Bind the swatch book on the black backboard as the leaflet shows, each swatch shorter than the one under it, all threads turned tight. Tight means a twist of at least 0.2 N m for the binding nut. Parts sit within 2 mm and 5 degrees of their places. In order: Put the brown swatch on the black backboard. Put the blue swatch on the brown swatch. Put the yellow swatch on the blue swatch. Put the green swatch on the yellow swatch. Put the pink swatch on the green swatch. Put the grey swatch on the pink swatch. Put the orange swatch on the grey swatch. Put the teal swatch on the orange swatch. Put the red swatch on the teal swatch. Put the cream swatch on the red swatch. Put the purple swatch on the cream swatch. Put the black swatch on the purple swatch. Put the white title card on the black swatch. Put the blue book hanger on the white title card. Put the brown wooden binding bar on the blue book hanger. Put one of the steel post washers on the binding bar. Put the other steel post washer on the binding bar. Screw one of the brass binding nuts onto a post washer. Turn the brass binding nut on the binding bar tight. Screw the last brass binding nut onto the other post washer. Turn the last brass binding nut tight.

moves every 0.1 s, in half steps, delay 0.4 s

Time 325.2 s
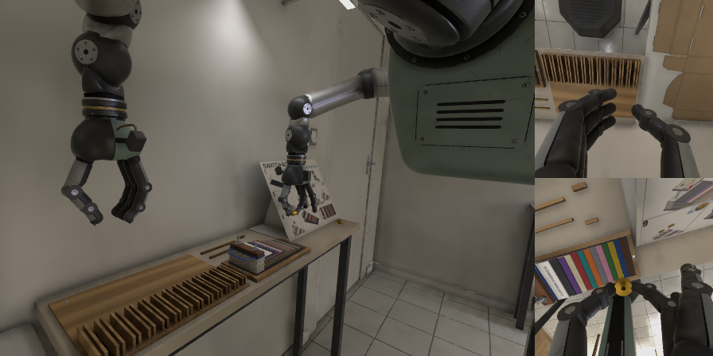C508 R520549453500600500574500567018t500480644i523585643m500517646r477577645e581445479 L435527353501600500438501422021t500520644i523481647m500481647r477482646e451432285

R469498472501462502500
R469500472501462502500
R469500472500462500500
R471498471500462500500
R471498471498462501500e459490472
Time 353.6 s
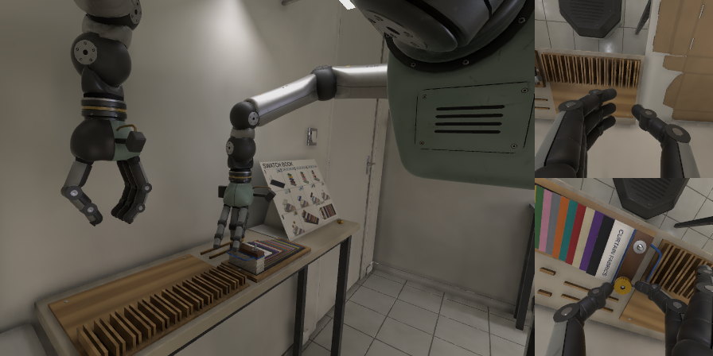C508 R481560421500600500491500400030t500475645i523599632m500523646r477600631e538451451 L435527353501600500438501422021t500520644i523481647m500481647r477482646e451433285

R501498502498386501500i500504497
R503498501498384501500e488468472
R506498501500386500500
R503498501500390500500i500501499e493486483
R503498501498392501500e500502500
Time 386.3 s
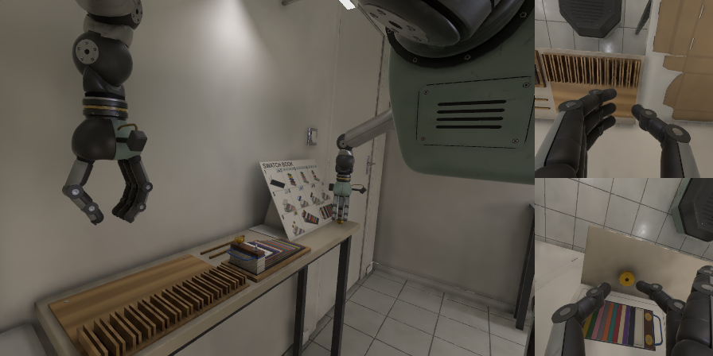C508 R581572530500600500469500405035t500473645i523601631m500525646r477599633e623461482 L435527353501600500438500422021t500520644i523481647m500481647r477482646e451432285

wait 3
R501500497
R501504497
R502506496
R501508494
R501508494
R501508494
R502508496
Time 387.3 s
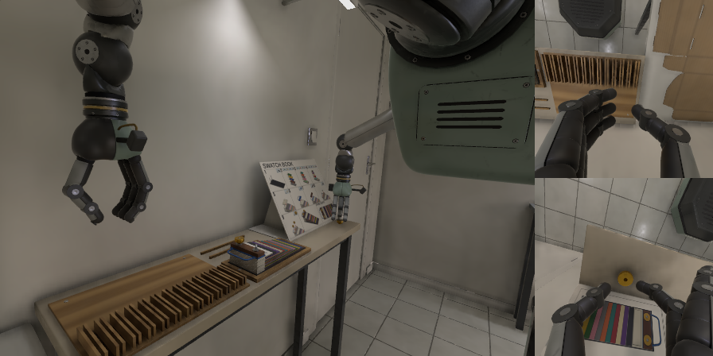C508 R581572530500600500469500405035t500473645i523601631m500525646r477599633e623461482 L435527353501600500438500422021t500520644i523481647m500481647r477482646e451432285

R502510496
R501510497
R501508497
R501508497
R501508497
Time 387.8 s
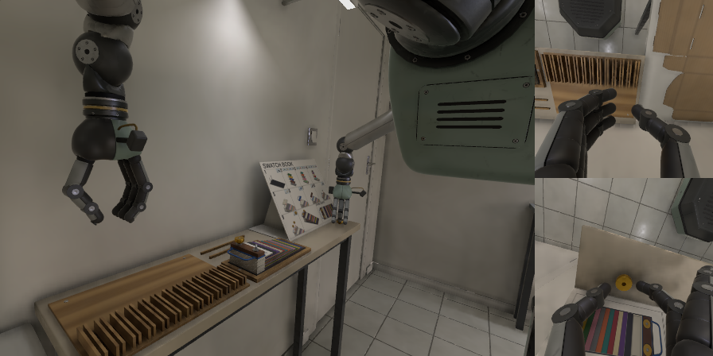C508 R581575529500600500469500405035t500473645i523601631m500525646r477599633e623462482 L435527353501600500438500422021t500520644i523481647m500481647r477482646e451432285

R501508497
R501498497
hold
hold
hold
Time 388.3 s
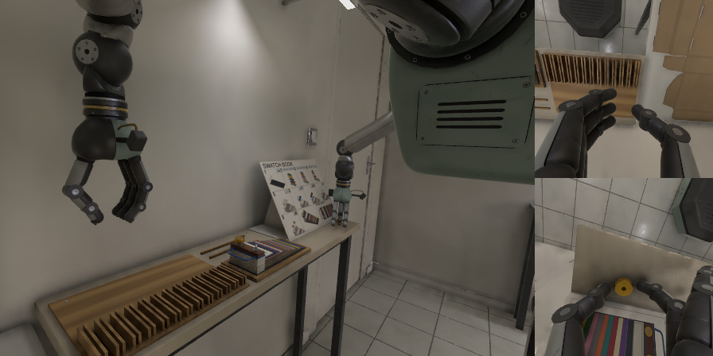C508 R581578529500600500469500405035t500473645i523601631m500525646r477599633e622463482 L435527353501600500438500422021t500520644i523481647m500481647r477482646e451432285

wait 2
R502498499
Rt500501500i500502498m500499500
Rt500505500m500495500
Rt500508500m500492500
Rt500511500m500490500
Rt500509498i500501499m500487496r500503498
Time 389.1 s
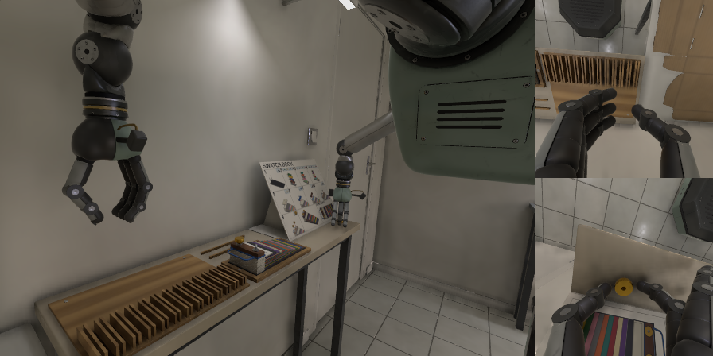C508 R581578529500600500469500405035t500473645i523601631m500526646r477599633e622464482 L435527353501600500438500422021t500520644i523481647m500481647r477482646e451432285

R501498497t500517494i500498501m500475489r500499500
Rt500523489i500495504m500466481r500496503
Ri500494505m500467482r500494505
Rt500523489i500495503m500466482r500494505
Ri500497502r500493505
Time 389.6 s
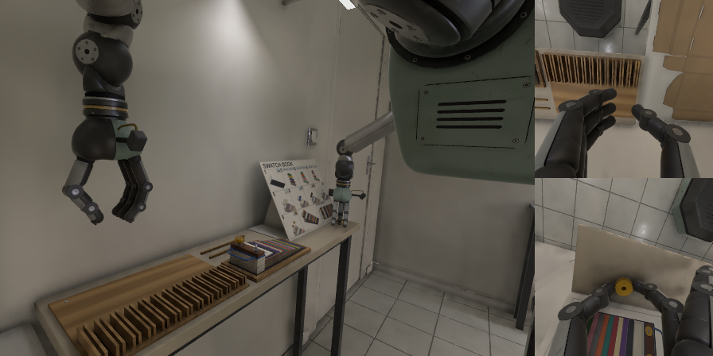C508 R581578529500600500469500405021t500480645i523599632m500518646r477599632e622463482 L435527353501600500438500422021t500520644i523481647m500481647r477482646e451432285

Ri500498502
R501496497t500522490i500494503r500496503
R501488497i500496503r500495503
R501478497i500499501
R496464491500494500500r500499501
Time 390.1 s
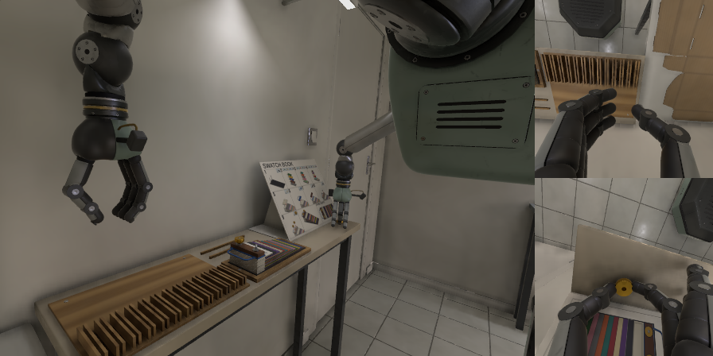C508 R581578529500600500469500405018t500481644i523590639m500517646r477591639e622464482 L435527353501600500438500422021t500520644i523481647m500481647r477482646e451432285

R492450484500486500500r500498501
R482442473500474500500
R477438465500466500500r500499500
R473438463499464498500r500499500
R474438462499464498500r500498501
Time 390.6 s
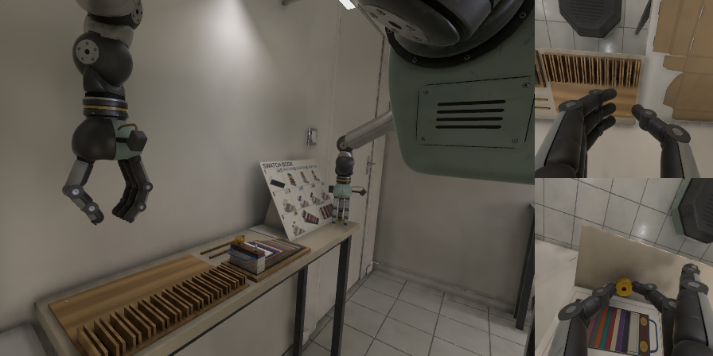C508 R580572528500600500473500404018t500481644i523587642m500517646r477587641e624462482 L435527353501600500438500422021t500520644i523481647m500481647r477482646e451432285

R474440462500464500500r500496502
R474446462500462500500
R474464462500462500500
R473480460500462500500e482484502
R473490460499464498500r500498501
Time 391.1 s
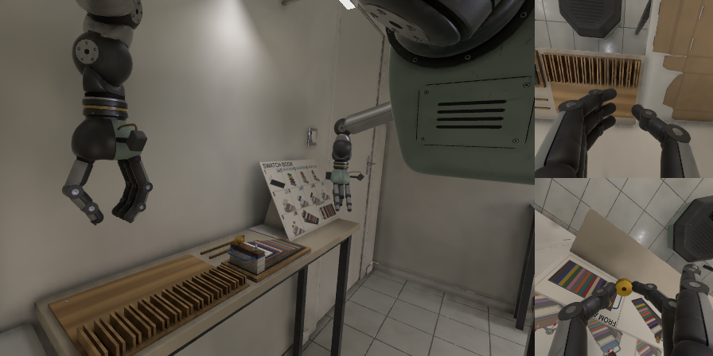C508 R573556519500600500504500400018t500481644i523587641m500517646r477583643e629455481 L435527353501600500438500422021t500520644i523481647m500481647r477482646e451432285

R472494461499462498500
R473498460498462501500
R476498461498464501500
R476498461500462500500
R474498462500462500500
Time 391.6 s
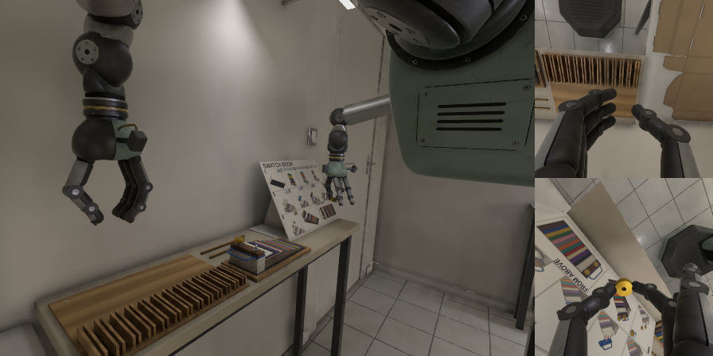C508 R566549509501600500539500408018t500481644i523587641m500517646r477580644e628451481 L435527353501600500438500422021t500520644i523481647m500481647r477482646e451432285

R473498460498462501500
R473498460498462501500
R473498460500464500500
R473498460501464502500
R473498460501462502500
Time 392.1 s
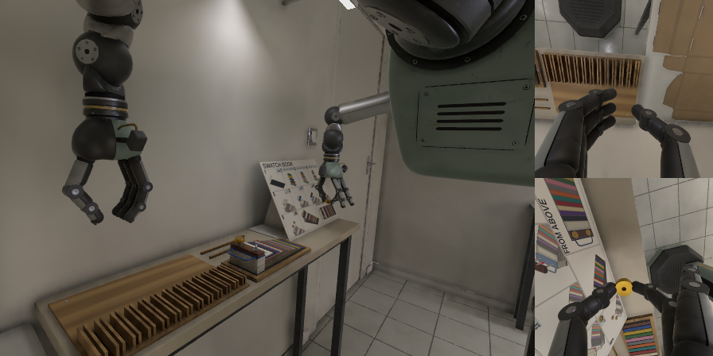C508 R558549499501600500569500428018t500481644i523587641m500517646r477579645e624450482 L435527353501600500438500422021t500520644i523481647m500481647r477482646e451432285

R474498462500462500500
R474498462500462500500e463488503
R474498462498462501500
R474498462498462501500
R476500461500464500500
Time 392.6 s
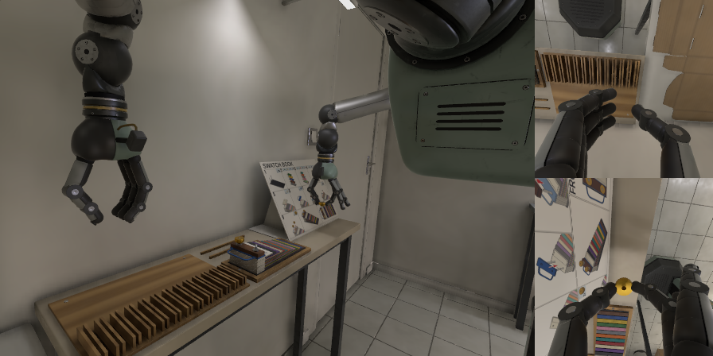C508 R550549488500600501590500457018t500481644i523587641m500517646r477579645e619450483 L435527353501600500438500422021t500520644i523481647m500481647r477482646e451432285

R474498462500464500500
R474498462500462500500
R474498462500462500500
R475498459500462500500
R476498461500462500500
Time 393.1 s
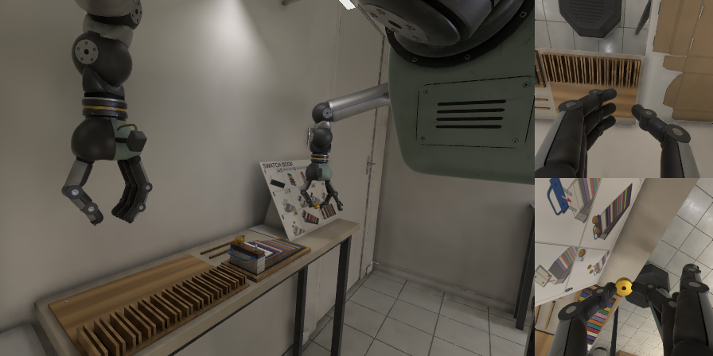C508 R543549478500600500600500491018t500481644i523587641m500517646r477579645e610447483 L435527353501600500438500422021t500520644i523481647m500481647r477482646e451432285

R474498462498462501500e458490495
R475498463498464501500
R475498463501464502500
R474498462501462502500
R474498462500462500500
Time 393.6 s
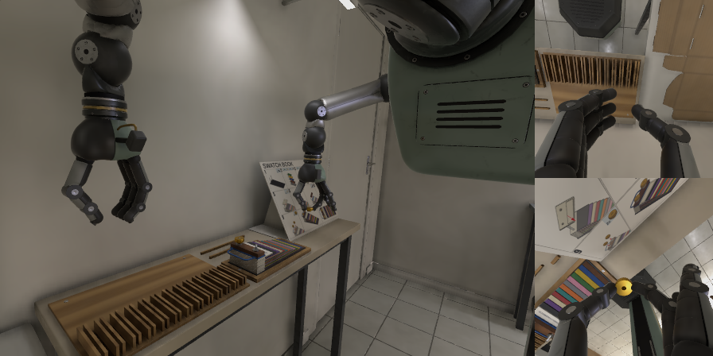C508 R535549468501600500596499528018t500481644i523587641m500517646r477579645e600446483 L435527353501600500438500422021t500520644i523481647m500481647r477482646e451432285

R476498461500462500500
R476498461498462501500
R474498462498462501500
R474498462500462500500
R474498462500464500500
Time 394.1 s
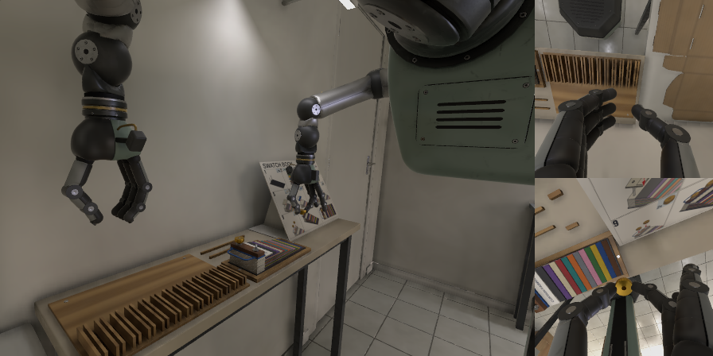C508 R528549458500600501580500560018t500481644i523587641m500517646r477579645e590444481 L435527353501600500438501422021t500520644i523481647m500481647r477482646e451432285

R474500462500464500500e456494484
R475500463500464500500e457492483
R475498463501462502500e459494482
R475498463499462503500e459494479
R476498461498462501500e459494479
